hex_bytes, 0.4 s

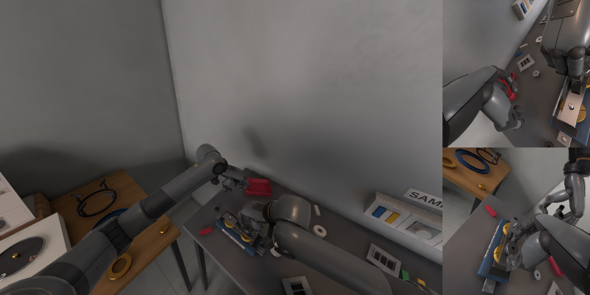R 100 529 296, 0 100 1, -64 -1 77, 13, tips 17 25 124, 25 67 125, 6 44 75, -13 40 67. L 59 498 434, 1 100 0, -97 1 -26, 15, tips 17 -24 107, 26 -68 109, 6 -44 75, -13 -41 67. Base. Camera 620, 0 54 84, 100 0 0

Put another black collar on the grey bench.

8028017F47FE8066B5FFF81490A7A47E16F178D8008017DE8018017CF800800800800800800D6D800800800800800800800800800800800800800800800
